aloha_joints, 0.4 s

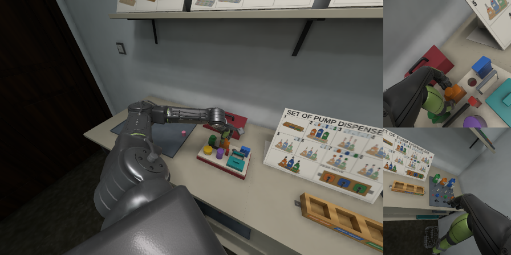R joints 120 72 -58 113 -82 115 -137, 333 -335 464, -1 0 -100, 100 0 -1, 96, tips 15 -12 123, 21 106 124, 4 106 125, -13 107 122, -28 104 102. L joints 45 74 -54 112 46 -65 59, 477 383 90, 0 -1 -100, -96 -28 0, 31, tips 14 -24 124, 24 -69 125, 6 -70 125, -10 -40 66, -21 -39 59. Torso joints 461. Base. Head 58 40. Camera 66 72 590, 41 64 -65, 85 -53 0
[0.788, 1.295, -0.946, 1.957, 0.807, -1.131, 1.022, 0.32, 0.014, -0.024, 0.124, 0.024, -0.069, 0.125, 0.006, -0.070, 0.125, -0.010, -0.040, 0.066, -0.021, -0.039, 0.059, 2.086, 1.251, -1.005, 1.973, -1.424, 1.999, -2.399, 1.00, 0.015, -0.012, 0.123, 0.021, 0.106, 0.124, 0.004, 0.106, 0.125, -0.013, 0.107, 0.122, -0.028, 0.104, 0.102, 0.461, 0.000, 0.000, 0.000, 1.007, 0.706]

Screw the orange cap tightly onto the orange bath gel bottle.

[0.832, 1.072, -0.924, 1.926, 0.602, -1.693, 1.591, 0.31, 0.015, -0.025, 0.124, 0.024, -0.069, 0.125, 0.006, -0.070, 0.125, -0.010, -0.040, 0.066, -0.021, -0.040, 0.060, 2.087, 1.251, -1.004, 1.974, -1.423, 2.000, -2.398, 1.00, 0.015, -0.012, 0.123, 0.021, 0.106, 0.124, 0.004, 0.106, 0.125, -0.013, 0.107, 0.122, -0.028, 0.104, 0.102, 0.461, 0.000, 0.000, 0.000, 1.007, 0.706]
